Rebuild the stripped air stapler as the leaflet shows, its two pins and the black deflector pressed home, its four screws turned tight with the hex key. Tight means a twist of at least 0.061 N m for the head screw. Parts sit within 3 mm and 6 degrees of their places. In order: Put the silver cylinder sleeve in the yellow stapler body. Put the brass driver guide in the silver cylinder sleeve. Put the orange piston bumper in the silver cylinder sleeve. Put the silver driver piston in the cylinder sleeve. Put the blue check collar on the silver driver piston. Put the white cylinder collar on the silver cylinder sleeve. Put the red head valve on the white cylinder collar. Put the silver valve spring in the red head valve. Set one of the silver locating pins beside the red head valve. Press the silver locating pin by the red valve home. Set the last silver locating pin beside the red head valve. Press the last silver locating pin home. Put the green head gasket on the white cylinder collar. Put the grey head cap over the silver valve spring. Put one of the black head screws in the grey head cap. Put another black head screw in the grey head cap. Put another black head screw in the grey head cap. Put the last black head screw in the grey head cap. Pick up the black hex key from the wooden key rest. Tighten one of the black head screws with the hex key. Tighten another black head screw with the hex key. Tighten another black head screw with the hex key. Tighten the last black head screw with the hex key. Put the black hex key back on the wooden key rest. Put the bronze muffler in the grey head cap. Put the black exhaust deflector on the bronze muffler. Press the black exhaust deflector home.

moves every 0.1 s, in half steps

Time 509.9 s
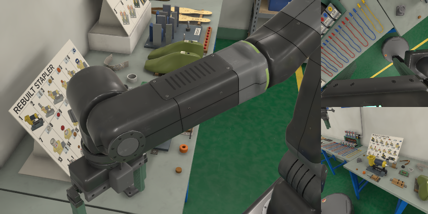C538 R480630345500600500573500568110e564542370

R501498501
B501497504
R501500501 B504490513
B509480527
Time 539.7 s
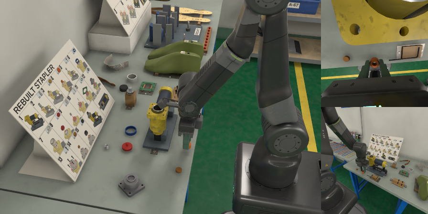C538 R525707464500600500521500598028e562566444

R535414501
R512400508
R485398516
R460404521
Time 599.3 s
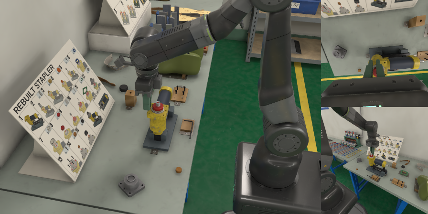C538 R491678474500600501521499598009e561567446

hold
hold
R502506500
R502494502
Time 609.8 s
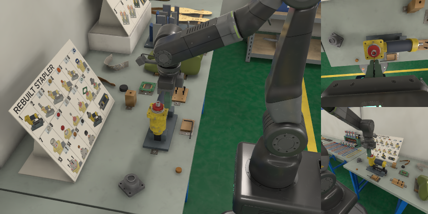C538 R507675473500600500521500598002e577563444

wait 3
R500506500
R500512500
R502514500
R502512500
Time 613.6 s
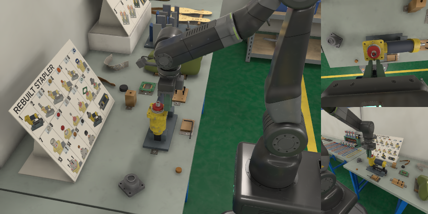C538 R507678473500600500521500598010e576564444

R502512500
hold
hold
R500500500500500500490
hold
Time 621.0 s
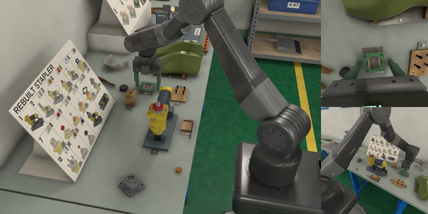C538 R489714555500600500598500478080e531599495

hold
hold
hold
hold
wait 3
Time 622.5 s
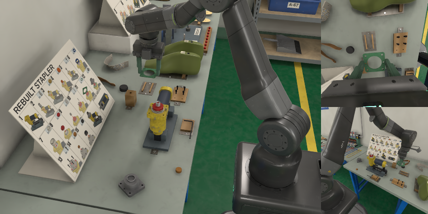C538 R491687539499600500598501478061e543581478

R513444411
R513450407
R514456405
R514460403
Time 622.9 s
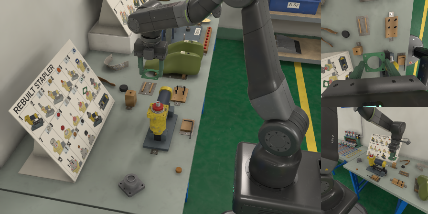C538 R494676519499600500598501478061e553572464

R513464401
R515468400
R515472400
R515476399
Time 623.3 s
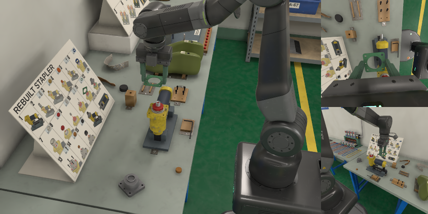C538 R496670500500600500598501478061e564566452

R515482400
R514490407
R510500426
R506506452
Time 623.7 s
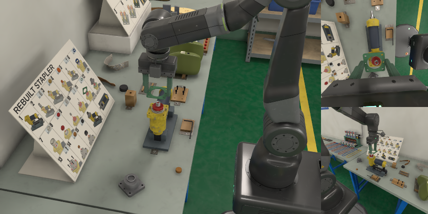C538 R499667478500600500598501478061e574564445

R503506477
hold
hold
hold
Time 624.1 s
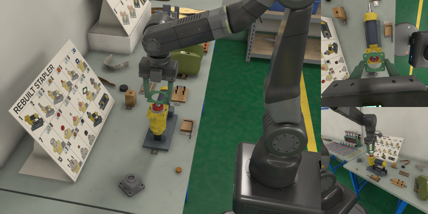C538 R500668475500600500598500478061e574564444

hold
hold
R500500500
R498500502
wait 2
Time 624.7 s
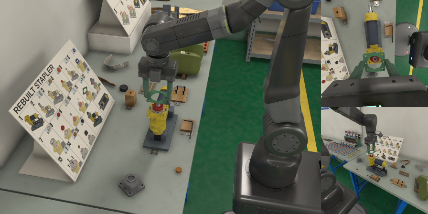C538 R499668475500600500598500478061e574564444

hold
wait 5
R502516498
R502532498
R502538500
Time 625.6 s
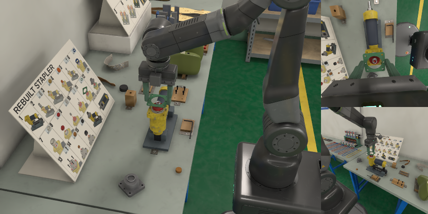C538 R499673475500600500598500478061e572564445

R502538500
R502530500
R502518500
R502508500
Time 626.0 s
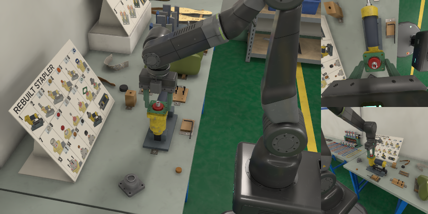C538 R499678475500600500598500478061e568565445

hold
hold
R502504500
R502510500500500500509
hold
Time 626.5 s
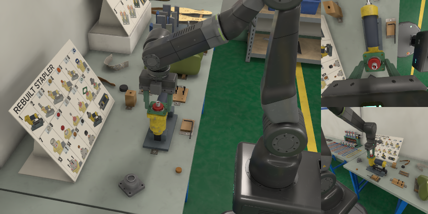C538 R499680475499600500598500478061e567565445

R502502500
hold
hold
hold
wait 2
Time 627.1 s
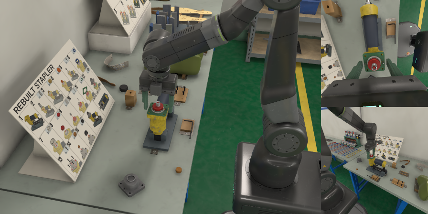C538 R500680475500600500598500478070e567565445

R500478498500498500500
R499456494500494500500
R493450479500488500500
R485458460500482500496
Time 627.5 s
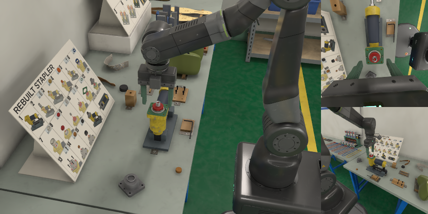C538 R498671472500600500599500485070e572564444

R475478440500474500500
R470502427500468500500
R470518427500466500500
R473526432500466500500
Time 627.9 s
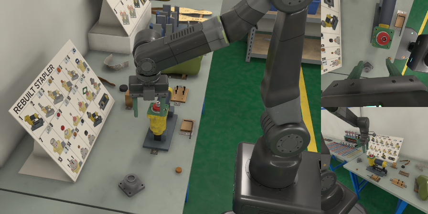C538 R493672458500600500600500506066e570565441

R474530438500466500500
R477534442500466500500
R477536442498466500500
R477538444498466500500
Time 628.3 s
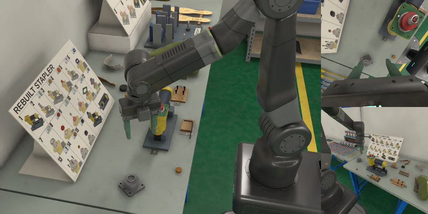C538 R486680443500600500594500535066e562567437

R477544444498466500500
R477550444500466500500
R477558444500468500500
R480562447498470500500
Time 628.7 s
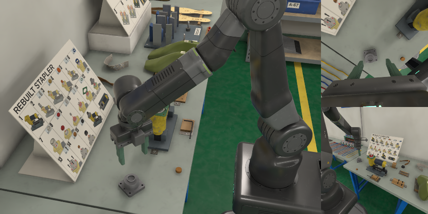C538 R481693430500600500582499557066e551571431

R486554462498478500500
R492540481500488502500
R498522492500494502500
hold
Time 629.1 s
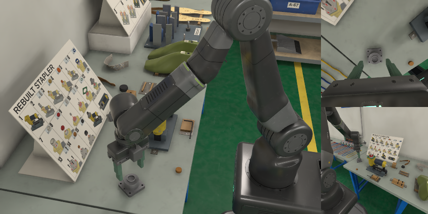C538 R479700426500600501576500565066e543575427

hold
hold
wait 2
R503498503
hold
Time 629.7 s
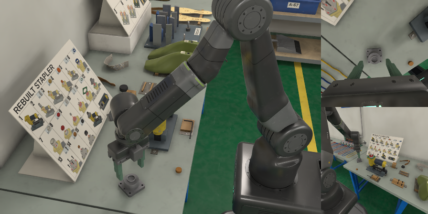C538 R479700427500600500576500565066e543574428

hold
hold
R504516501500502500500
R504534501
R502540502
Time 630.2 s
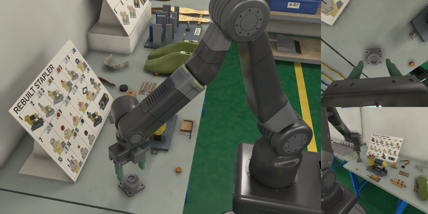C538 R480704427500600500577500564066e541576427

R502538502
R502534502
R502530502
R502516500
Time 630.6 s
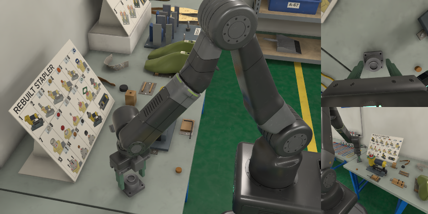C538 R480712427500600500577500564066e535579425

R502504500
hold
R502498502500500500476
hold
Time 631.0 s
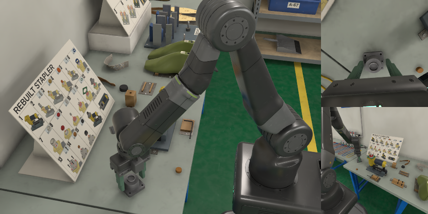C538 R480713427500600500577500564066e535579425

hold
hold
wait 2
R500498502498500500495
hold
